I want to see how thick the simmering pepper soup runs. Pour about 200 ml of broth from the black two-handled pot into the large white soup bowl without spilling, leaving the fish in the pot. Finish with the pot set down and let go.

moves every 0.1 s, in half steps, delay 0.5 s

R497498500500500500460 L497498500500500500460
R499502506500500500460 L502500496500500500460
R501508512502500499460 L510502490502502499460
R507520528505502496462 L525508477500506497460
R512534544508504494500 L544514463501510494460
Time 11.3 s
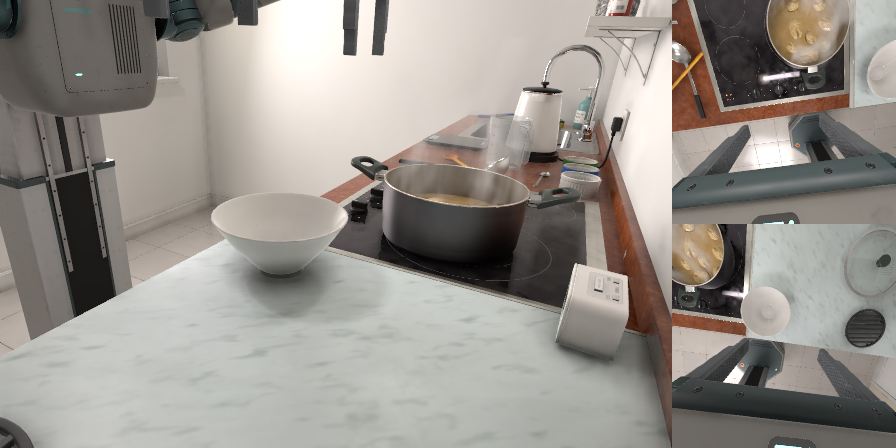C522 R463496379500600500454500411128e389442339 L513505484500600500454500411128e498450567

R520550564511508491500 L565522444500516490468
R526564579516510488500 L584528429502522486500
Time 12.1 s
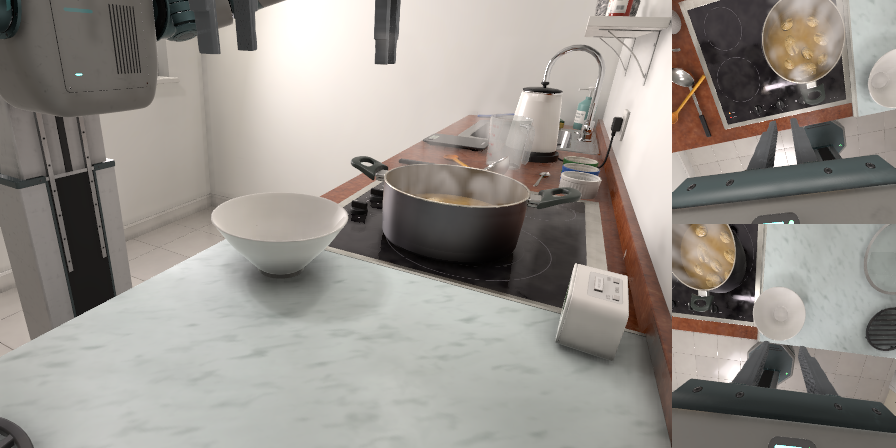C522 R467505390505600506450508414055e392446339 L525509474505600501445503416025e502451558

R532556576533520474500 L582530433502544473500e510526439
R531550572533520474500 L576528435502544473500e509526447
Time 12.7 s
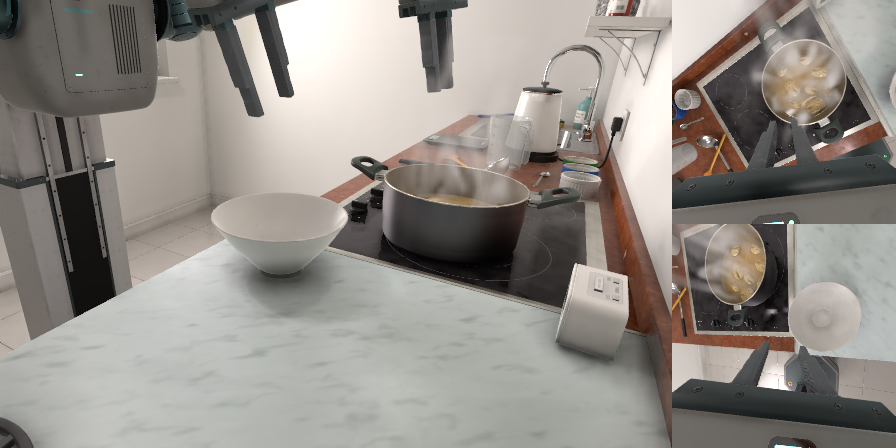C522 R477523412527593526442537428055e397457337 L549518454523597498423516438025e506455537

R528536555531520475500 L557524450500544474500
R528532552531520475500 L556524451500544474500
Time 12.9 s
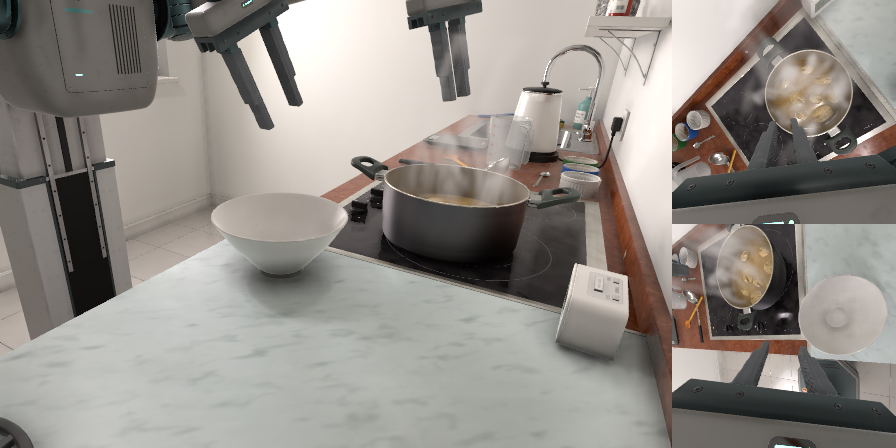C522 R480527418535588532441547435055e397462336 L555521448529596495417522448025e506457533

R527532550531518475500 L552522454500544474500e505530481
R527530547533518474500 L549522456502542473500
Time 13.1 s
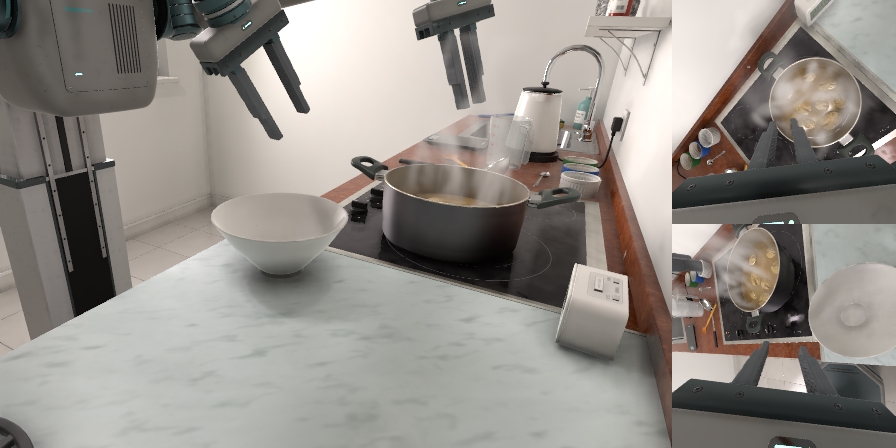C522 R483531423543582537441557443055e397467335 L560523443534594492414528458025e507459530

R525528544533520474500 L547522456502542473500
R525526541532520472500 L543524458503542475500
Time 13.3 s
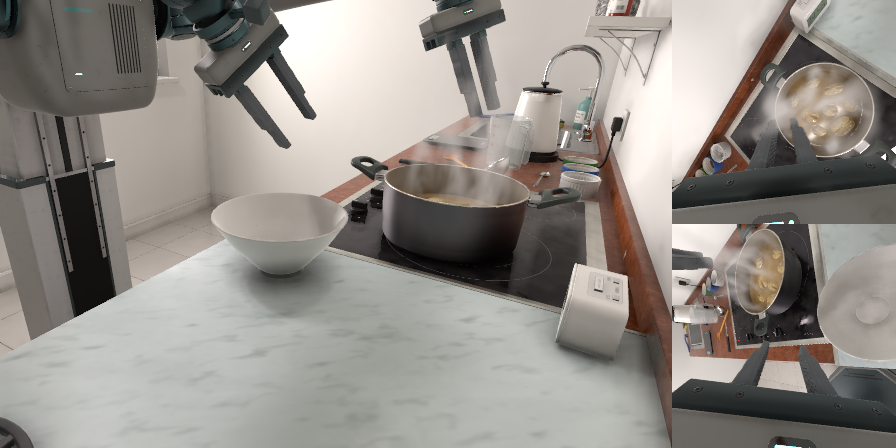C522 R485534427551575542442566452055e398473334 L565525439540591489412535469025e508462527

R527524540530520474500e488658530 L542524459501542476500
R528524539530520474500e481668540 L540526461501542476500
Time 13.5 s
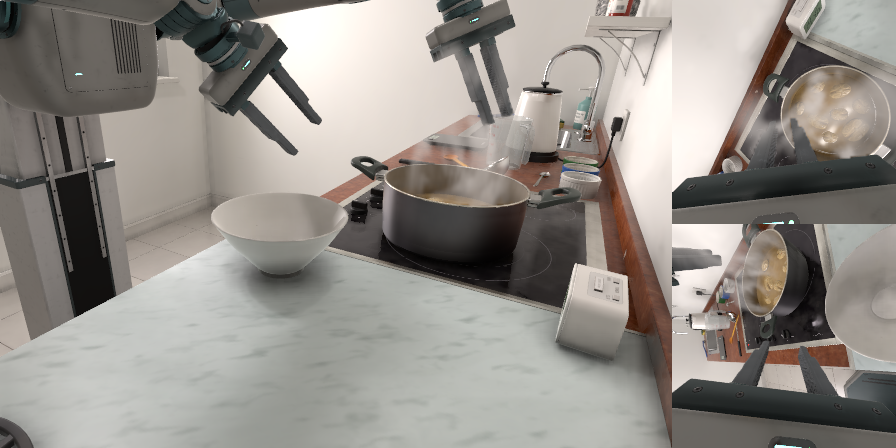C522 R488537431558568545445573461055e398481333 L570527435544588484411540480025e508464526

R527522535530520476500e474666551 L537526466501538476500
R524520527525518480500e468660556 L530524471501534479500
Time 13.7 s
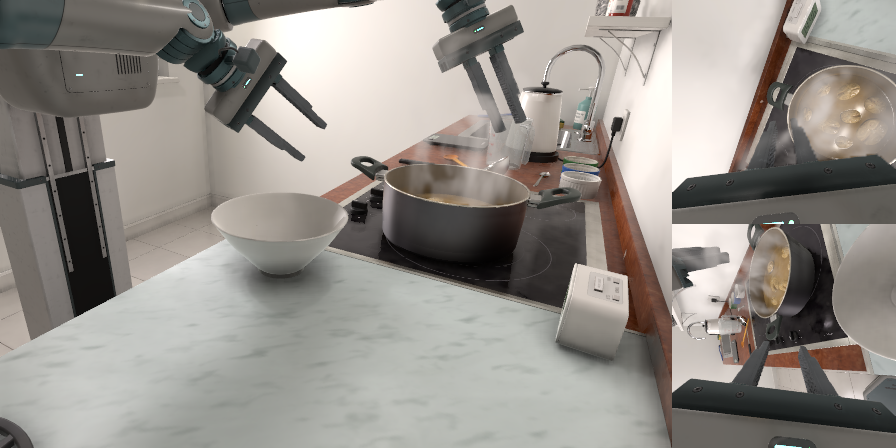C522 R490540435565560547448580470055e399491333 L574529431548585479412547491025e508466525

R520514522521514481500e458666569 L524520476501530482500
R519514518519514482500e445680592 L518518478500528484500
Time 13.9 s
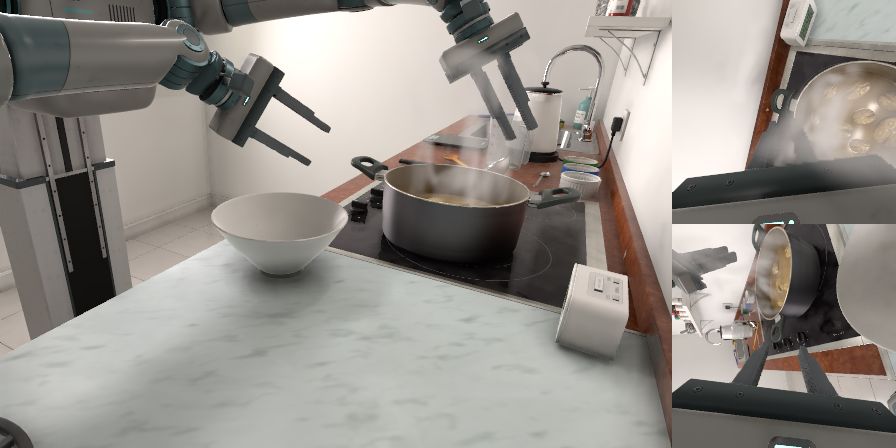C522 R493542438572551548453586480055e398504334 L578532427550582474415553501025e509469524

R521516517519514482500e435692618 L518522478500526484500
R523516513519514485500e435674628 L518522481500524484500
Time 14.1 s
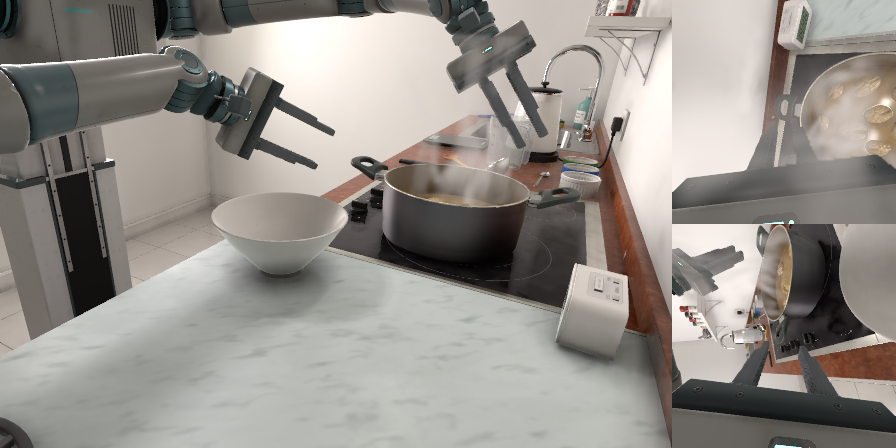C522 R495544441577541548458590490055e397517337 L581534424552579468419558512025e509472523

R519516508514512489500e449628606 L515522483501518489500
R514512504509508493500e469578573 L510518490499512493500
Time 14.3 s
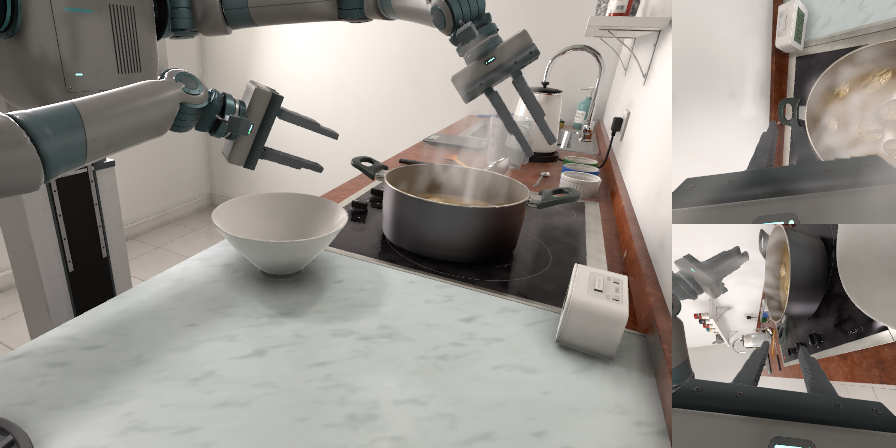C522 R497546443582534547463593498055e395530342 L584536422553576463424562519025e509474523

R508506504 L505510493
hold
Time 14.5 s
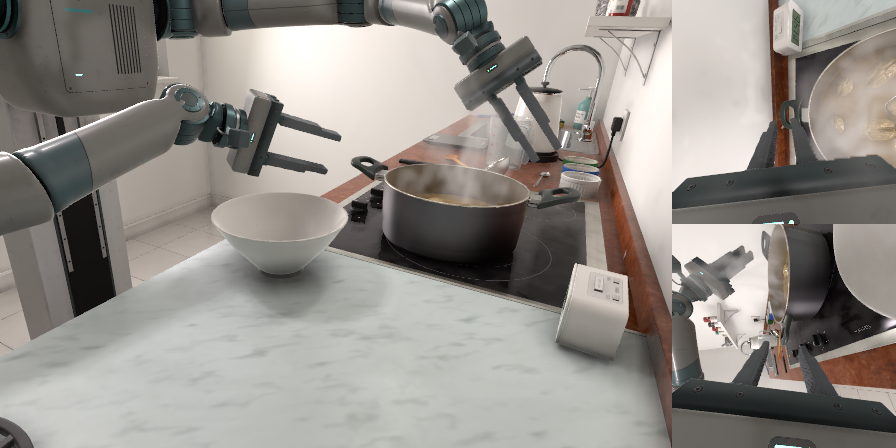C522 R499547445584528546467594504055e392543348 L585538420553574459429565525025e510477523

hold
hold
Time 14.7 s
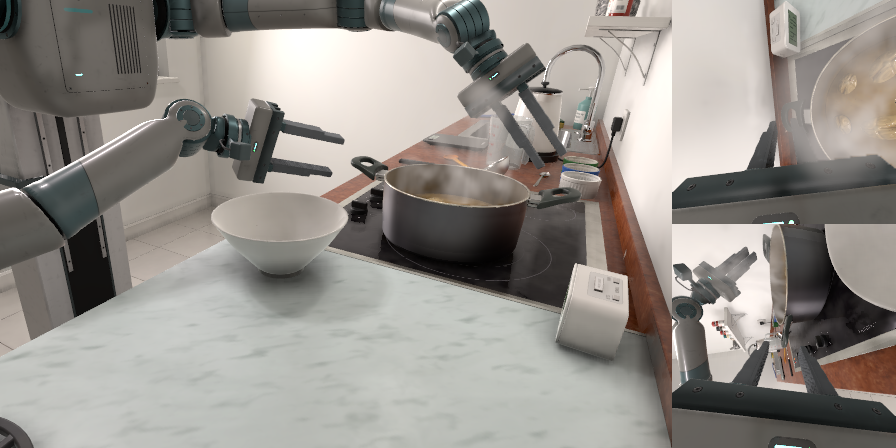C522 R501548446587522544471595510055e387558358 L587540418554572456433568530025e510479522

hold
hold
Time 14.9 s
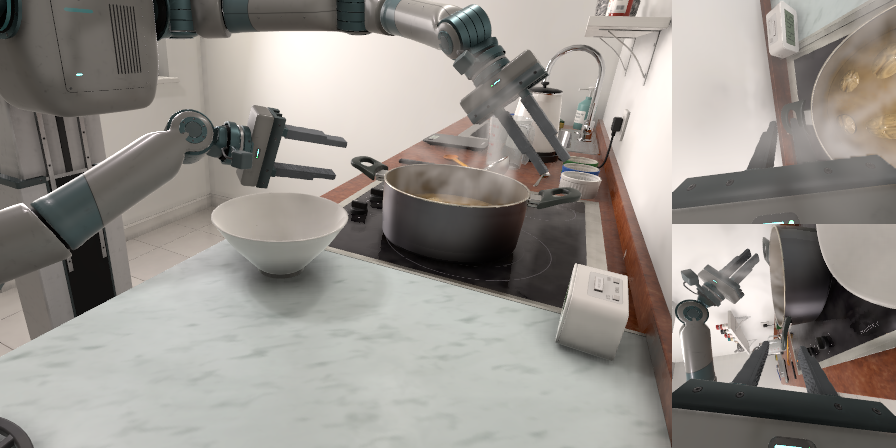C522 R502549446588519543473595513055e383566365 L588542417553571454436569532025e510481521

R496498501
R494496502 L494496502
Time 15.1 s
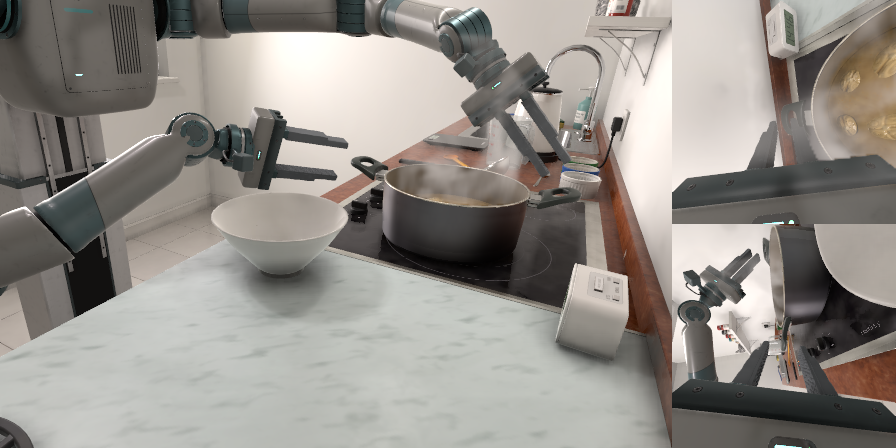C522 R503550447589519543474596513055e383568367 L589542417553571454436570532025e510481521

hold
hold
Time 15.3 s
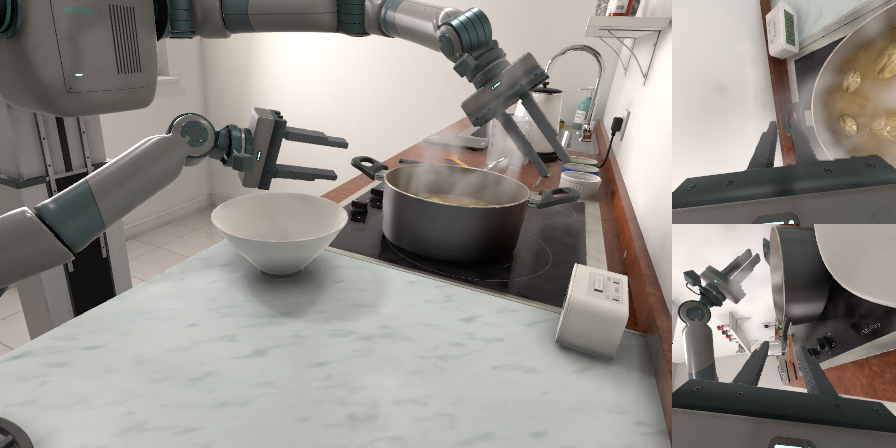C522 R503550447589518543474596513055e383568367 L589542417553571454436570532025e510481521

L496496501
R498498501
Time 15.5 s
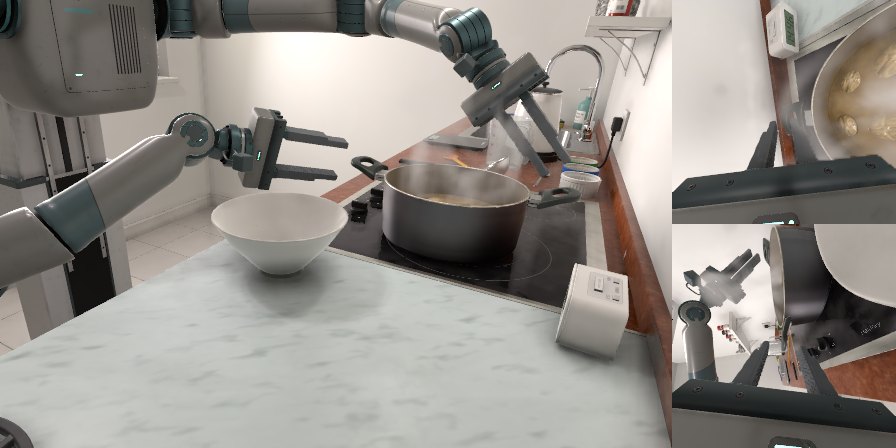C522 R503550447589518542474596513055e383568367 L589542417553571454436570532025e510481521

hold
hold
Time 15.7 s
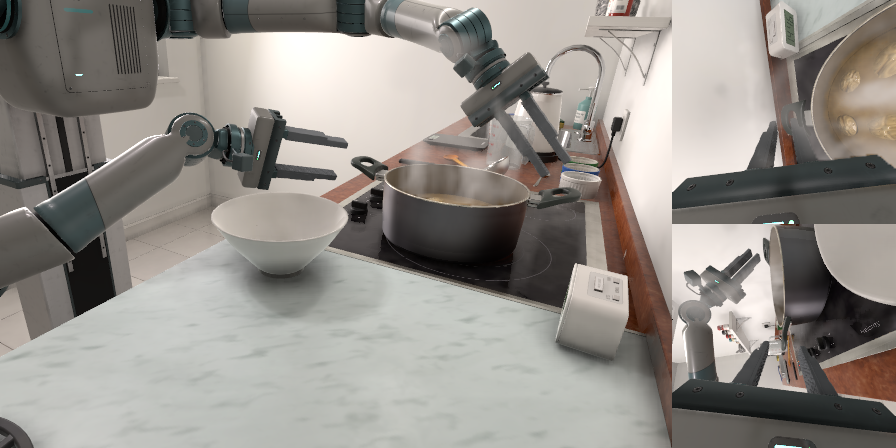C522 R502550447589518542474596513055e382568367 L588542417553571454436570532025e510481521

R502498503 L499500498
R509500505e507506515 L502504496
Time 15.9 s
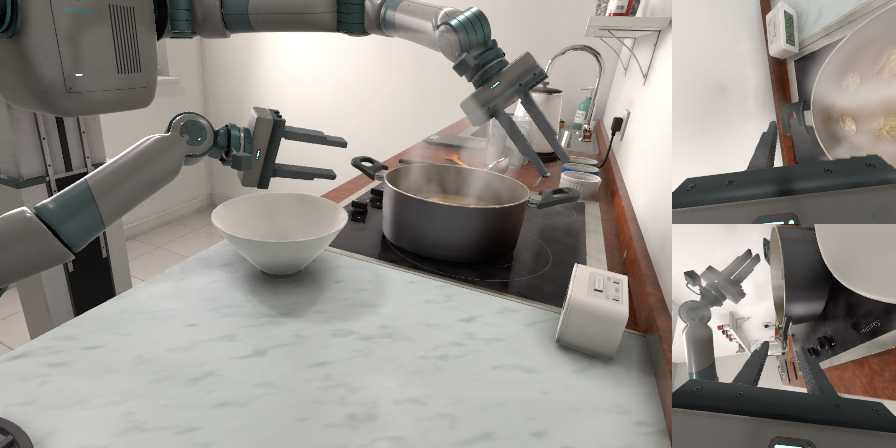C522 R502549447589518542474596513055e382568367 L588542417553571454436570532025e510481522

R525504509e515512529 L509514493500498500500
R540508515500498500500e524516540 L519524488
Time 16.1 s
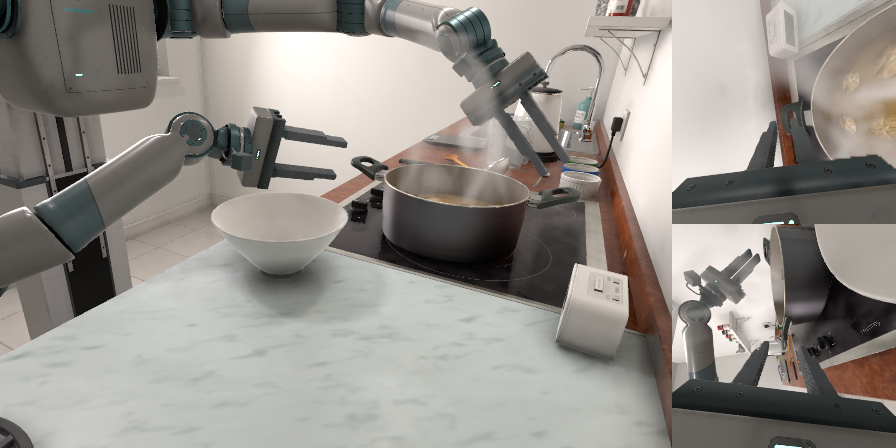C522 R502549447589518542474596513055e382569367 L588542417553571454436570532025e510481522

R556512522e535522557 L526534482500496500500
R566514529500498500500e541526575 L533540477
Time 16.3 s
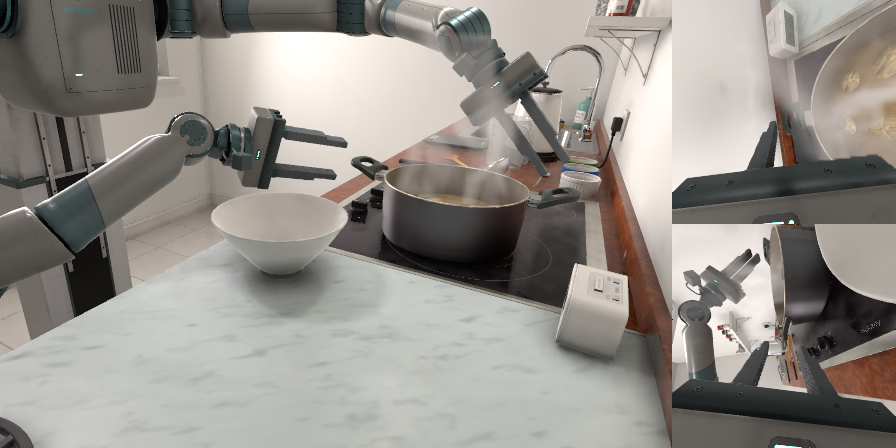C522 R502549447589518542474596513055e383569367 L588542417553571454436570532025e510481522

R566514535e544522575 L532542472
R560510534e544510559 L529538475
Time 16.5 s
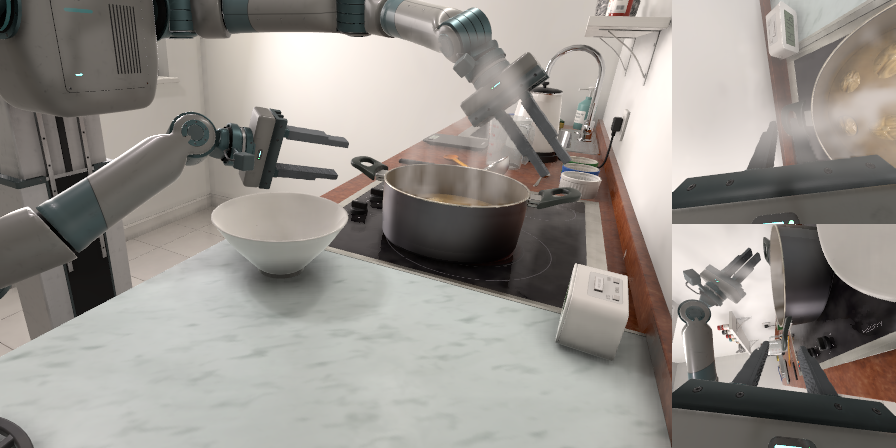C522 R503549447589518542474596513055e383569368 L589542416553571454436570532025e510481521

R547506527e538500539 L521528481
R532504518e529496523 L513520487
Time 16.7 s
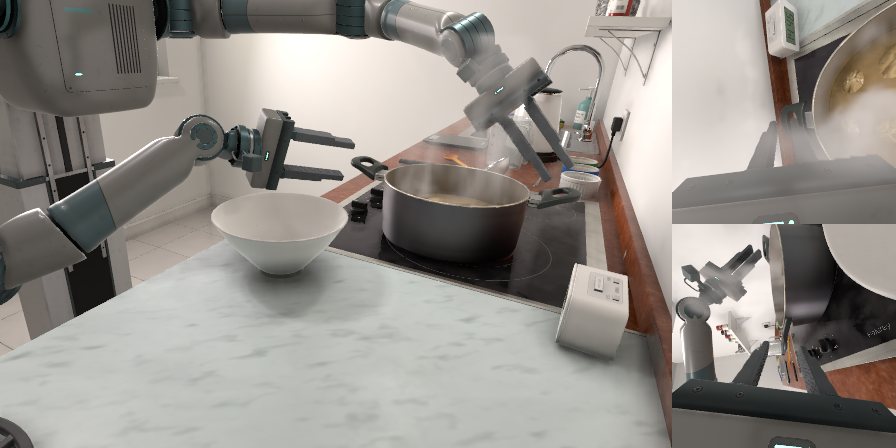C522 R507550448588518543474596513055e384570371 L590545415554571454436569532025e510483519

R517502509e517496512 L507510492
Re509498505
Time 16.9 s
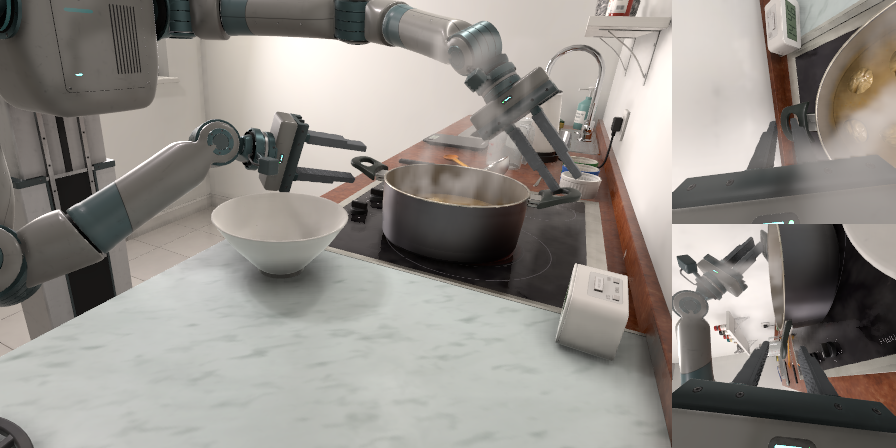C522 R513552451588519544473596513055e388572376 L593548413554571455435569531025e509486515

R500498503
R498498501500500500460
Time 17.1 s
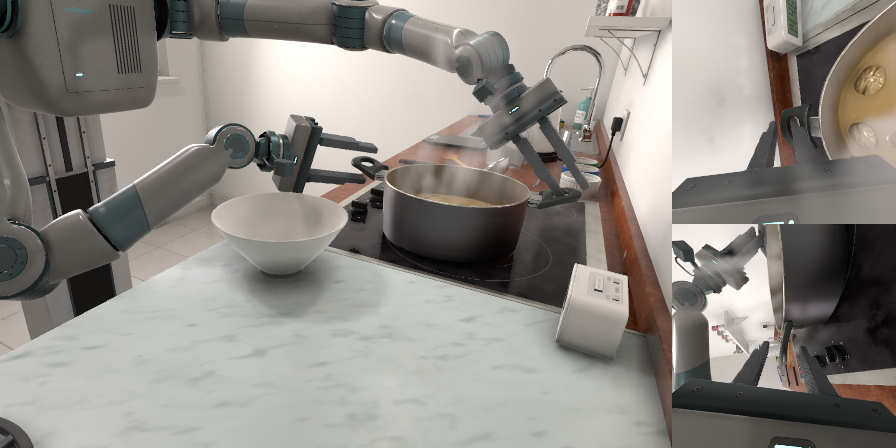C522 R518553454588518544473596513055e391574382 L596552411554571454435569531025e508489510

R498498501500500500460
R497498500500500500460
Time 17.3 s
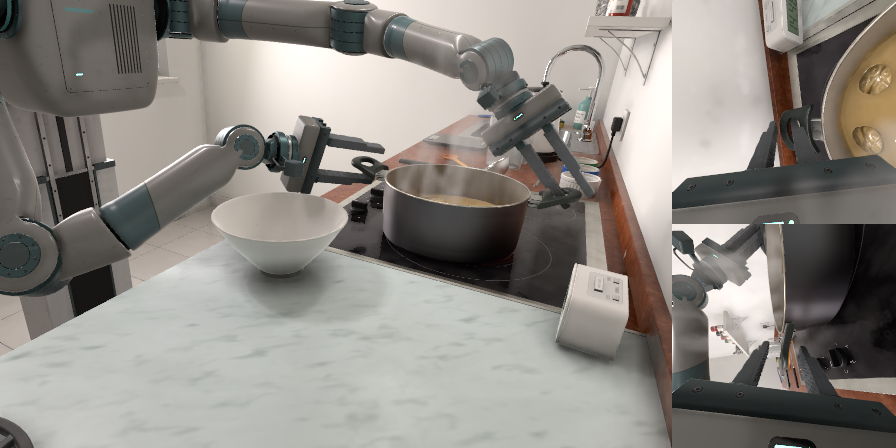C522 R521553455588519544473596513055e394573384 L597553410554571455435569531025e507491506

R497498500
hold
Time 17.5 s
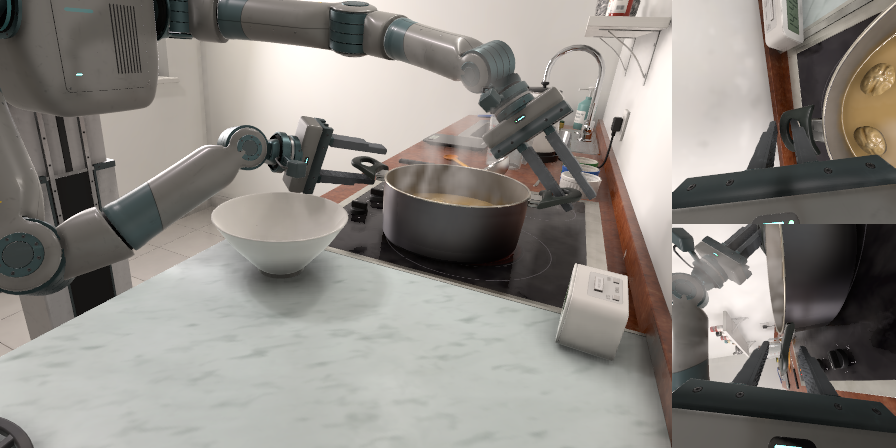C522 R521553455588518544474596513055e395573385 L598554410554571455435569531025e507492505

hold
hold
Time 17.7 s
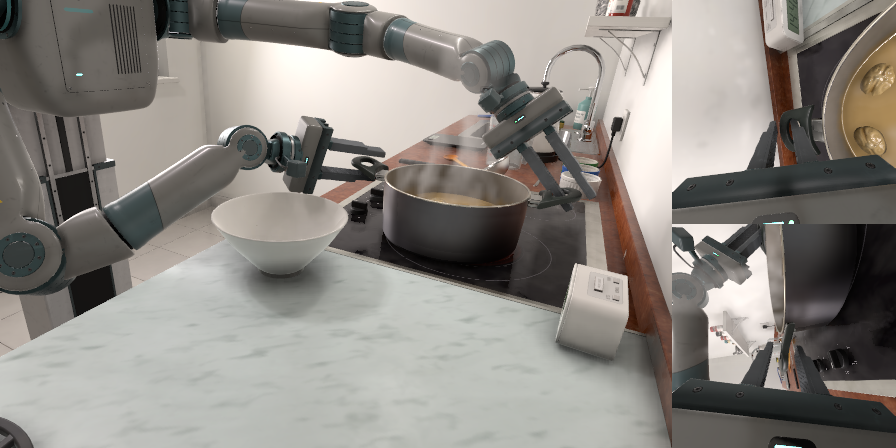C522 R521553455588518544474596513025e395573385 L598554410554571455435570531025e507492505

L496498501500500500475
hold
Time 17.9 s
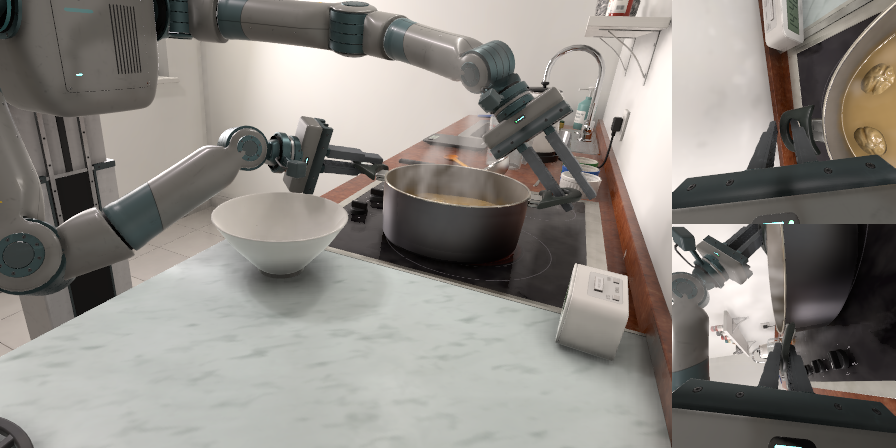C522 R521553455588517544475596513012e395574385 L598554410554571455435570531025e507492505

hold
L497494500
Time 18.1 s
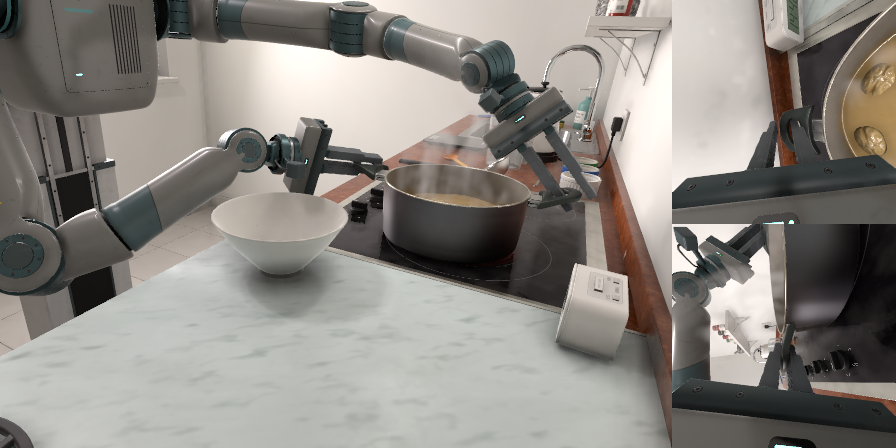C522 R521553455589516543476596512012e394574386 L598554410554571455435570531025e507492505

hold
hold
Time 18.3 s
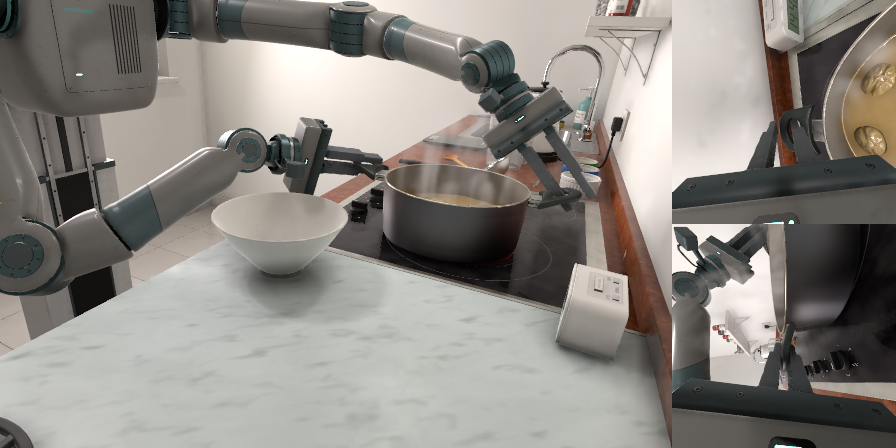C522 R521553455589516543476596512012e394574386 L598554410554571455435570531025e507492505

R496496501 L496490498
R496490501 L496484498
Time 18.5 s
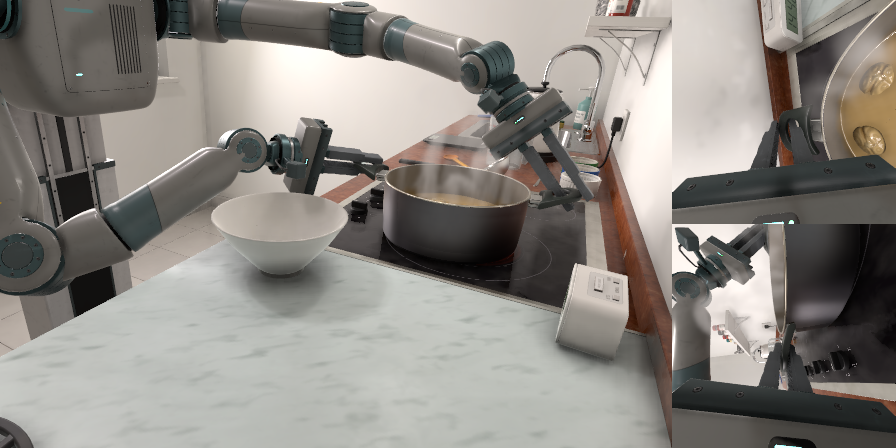C522 R522553455589516543476596512012e394574385 L598554410554571455436570532019e507492505

R496480501 L494474499
R493468501 L493462498
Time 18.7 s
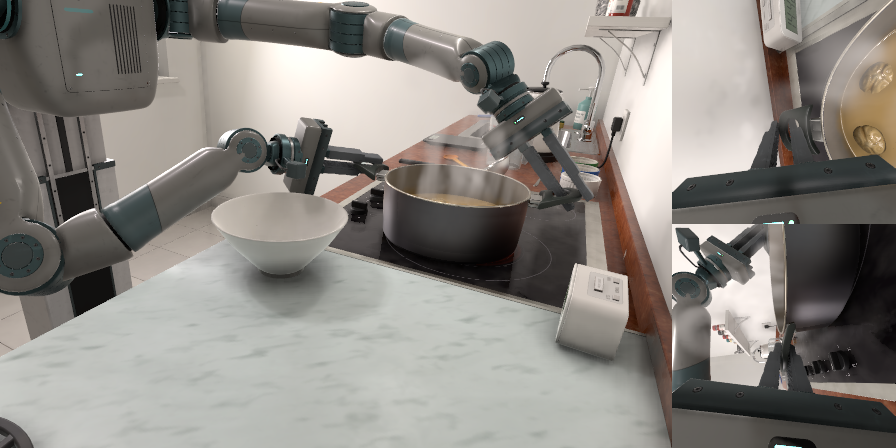C522 R522553455589516543476596512012e394574385 L598554410554571455436570532019e507492505

R486452498 L486444496
R475438497 L476428496
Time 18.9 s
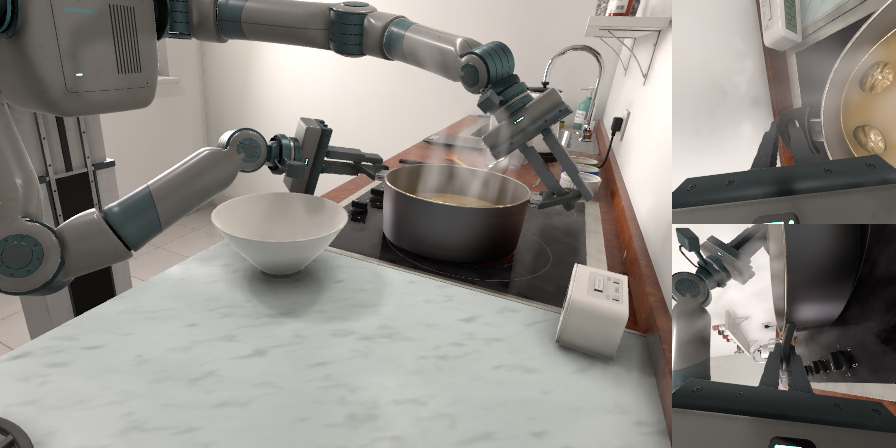C522 R522553455589516543476596512012e394574385 L598554410554571455436570533019e507492505

R461428493504496502500 L463420498496494498500
R449422487506494501500 L456410502496492498500
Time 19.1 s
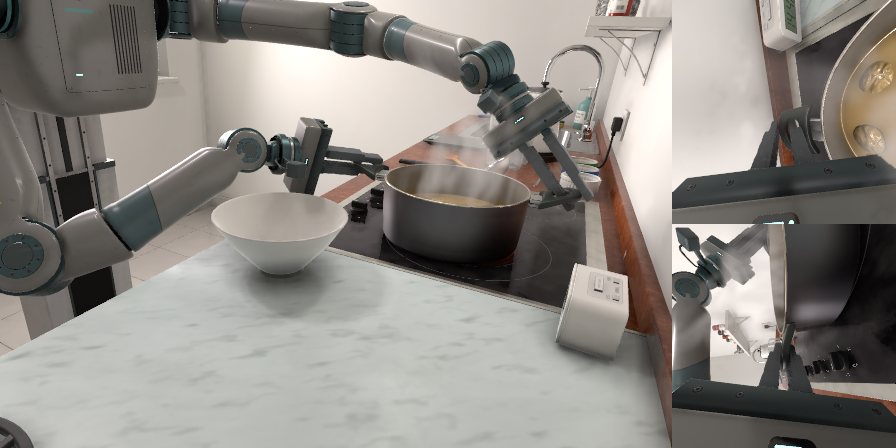C522 R522553455589517543476596512012e394574385 L598554410554571455436570533019e507492505

R436422477503490500500 L447410504497488500500e503440520
R425424470503488500500 L440412501497486500500e501436517
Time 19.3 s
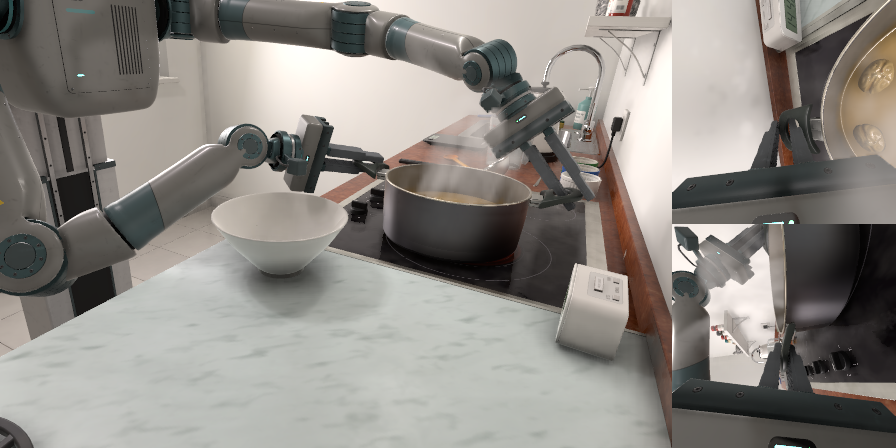C522 R522552455588519543474596511012e395573385 L598554410553572455435569533019e507491505

R416428464504484502500 L434418504498484501500e498438514
R409432462506484501500 L428424503498482501500e494440512
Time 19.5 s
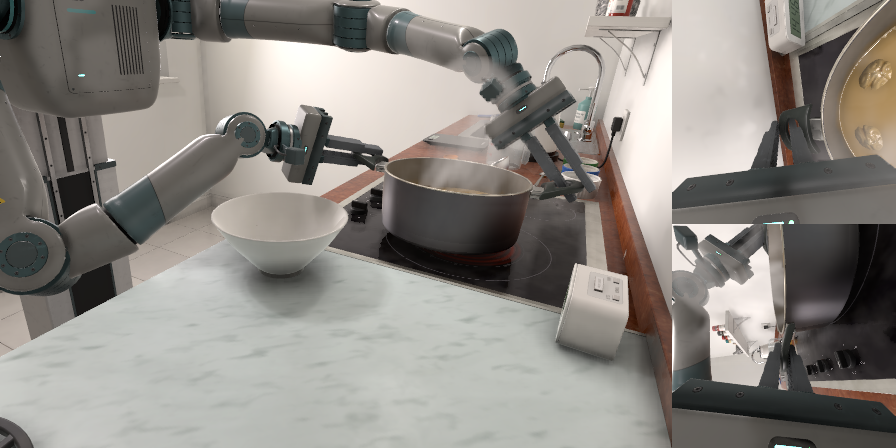C522 R520548454588519543474596511012e396572384 L596549409553572455435569533019e507489507

R406436462510484500500 L425428505502482499500
R405440460513484497500 L421432506506482498500
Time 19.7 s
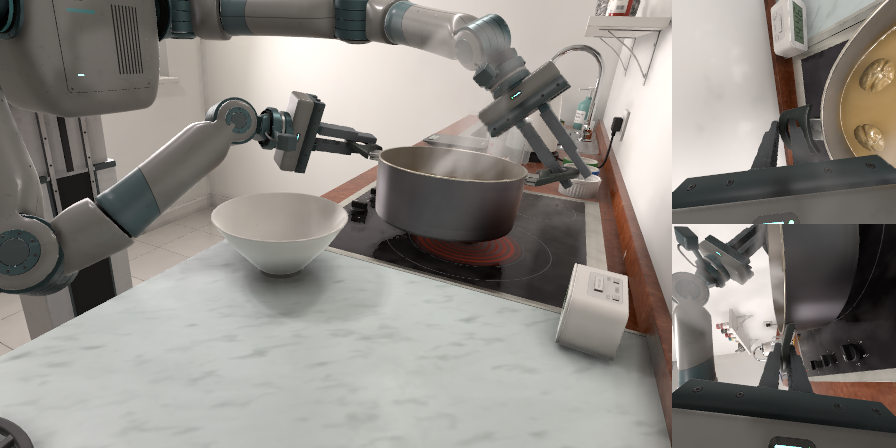C522 R516542453587519545474596511012e396571381 L593543409555571456435570532019e508485509

R402444460516482498500 L419438508510480497500
R401448458519482498500 L417442504513480497500
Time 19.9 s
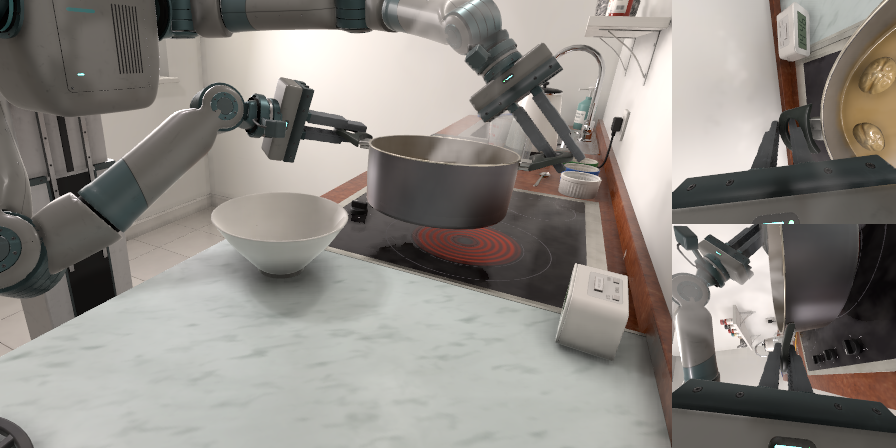C522 R511537451586519548474596510012e395568376 L589538410556571458435570530019e508479512

R400452457522484498500 L413448503515482496500
R400454457524484499500 L412452501518482496500
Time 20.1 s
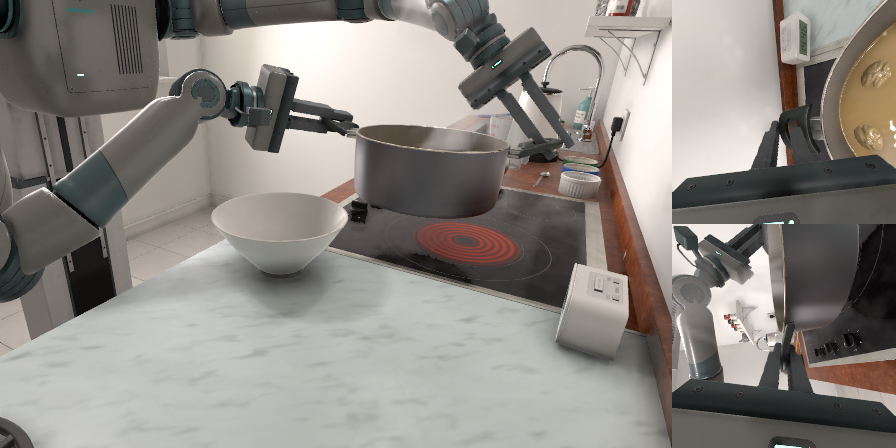C522 R504532448584518552473596509012e392564369 L584533410558571461434570527018e508474514

R398458458526484497500e390440419 L409456501518482496500
R398462458526484497500e384426418 L407462502518482496500
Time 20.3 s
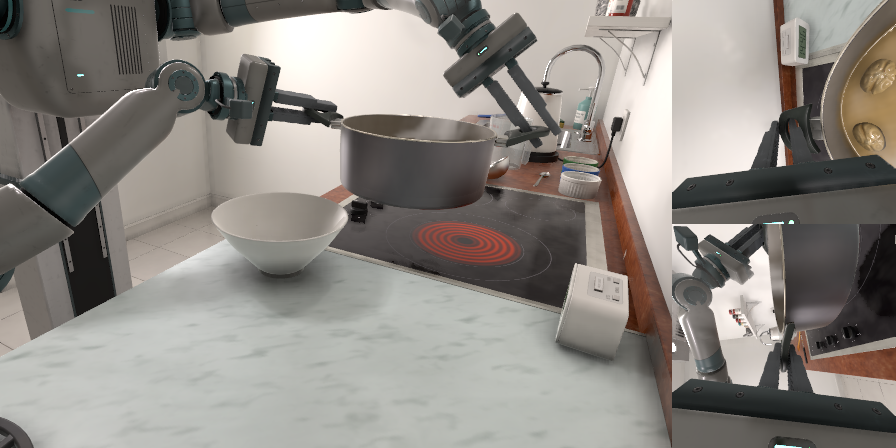C522 R496527445581516556474596511012e387562362 L578529410561571465433570526018e507469514

R397468459524486499500e382410418 L405466499518484496500
R398470461526488500500e387394421 L405470499519484498500
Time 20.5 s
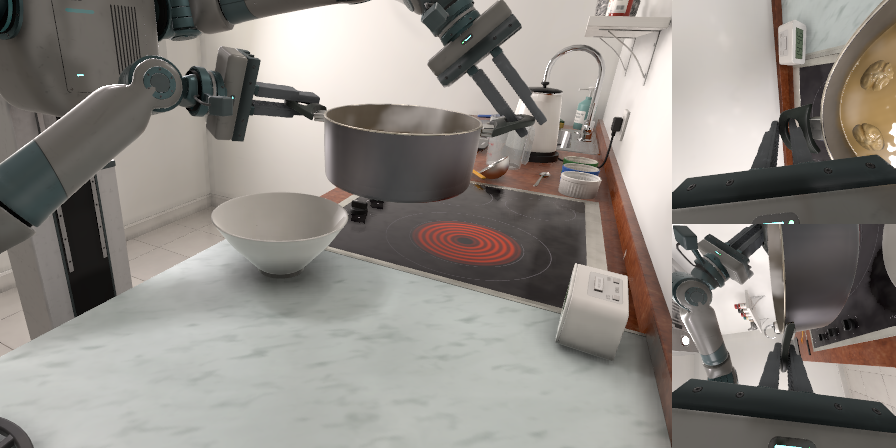C522 R488524441579512560475596514012e380559355 L572525411563572472433569526018e506465513

R407476463521490501500e397410441 L412476498516486498500
R420480466520492502500e405450470 L422480498512488499500
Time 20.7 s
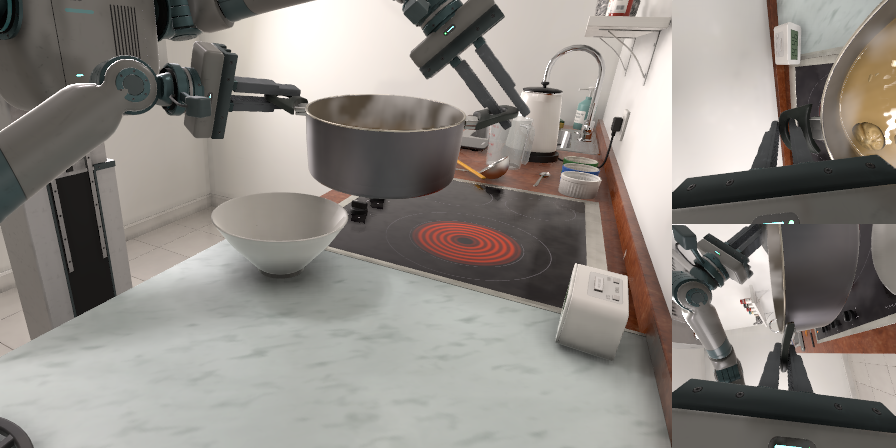C522 R480521438576507564475595518012e372556349 L565523411565573479433569527018e505461510

R431486473514494502500e415492498 L432484498509490498500
R440490479512496503500 L439488497507492499500
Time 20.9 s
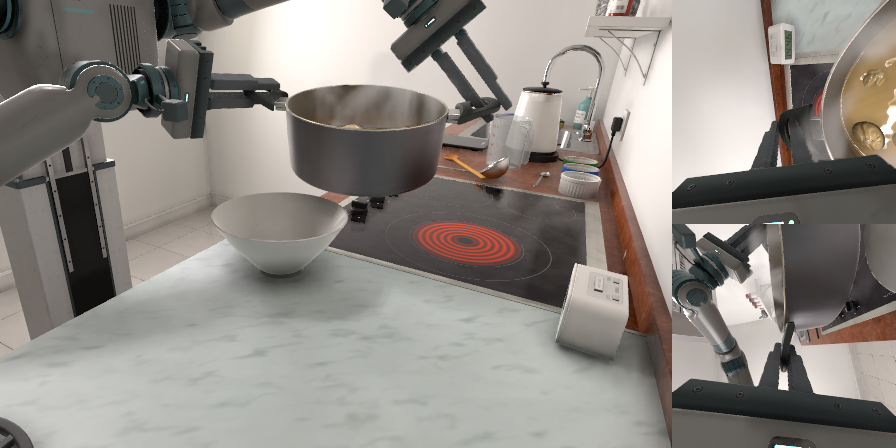C522 R472518434573502568476594523012e362551343 L558521411567573485433568529018e503457506

R446492484 L445490498
R453494486510500503500 L452490497504494499500
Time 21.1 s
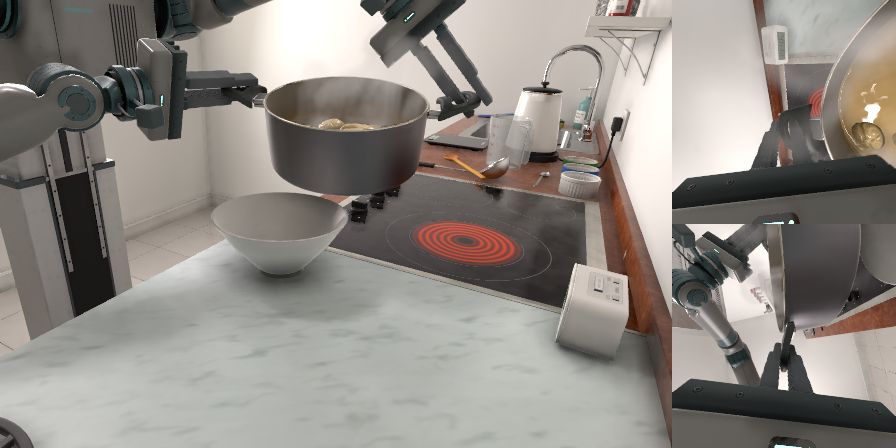C522 R464517431571497571476593528012e352543337 L550519410568573492432567531018e500454502

R463494491 L460488498502496499500e486492476
R475496494 L472488499e490496480
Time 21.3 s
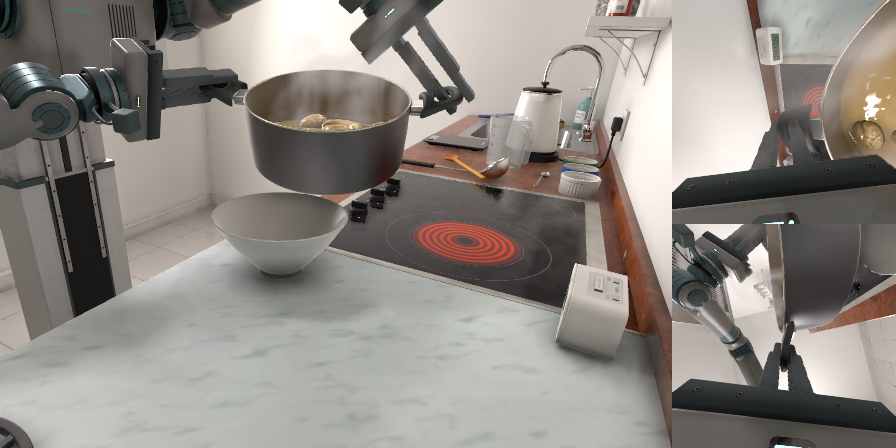C522 R457515428569494572476592531012e344537333 L544518410569573496432566531018e498452497

R486496498 L481490502e493498488
Le498502494
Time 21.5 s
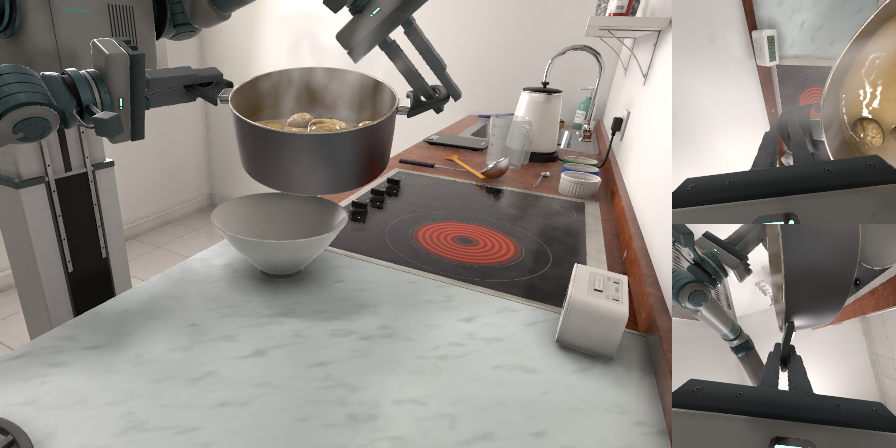C522 R452515426568492573475591533012e337538334 L539518409569573499431565532018e497451495

hold
hold
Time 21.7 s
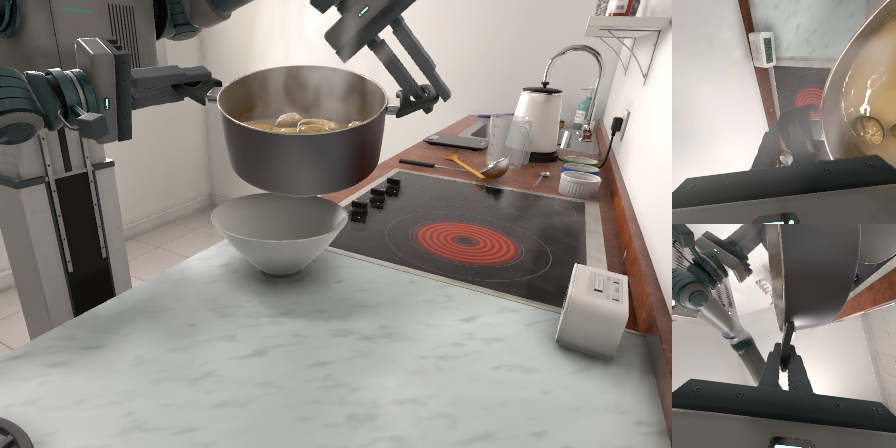C522 R448515425567491574475591534012e331539335 L535518409569573501431565532018e496451493

hold
hold
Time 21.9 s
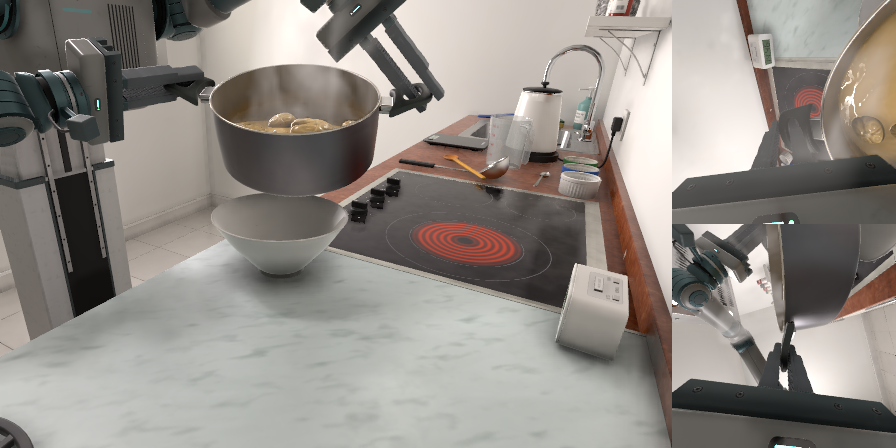C522 R446515425567491574475591534012e328540337 L533518408569572501431565532018e495450491

hold
hold
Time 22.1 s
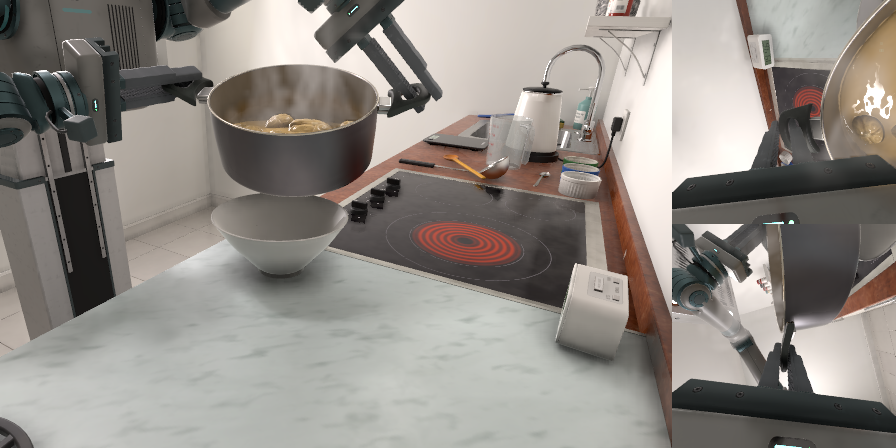C522 R446515425567491574475591534012e327540337 L533518408569572501431565532018e494450491

hold
hold
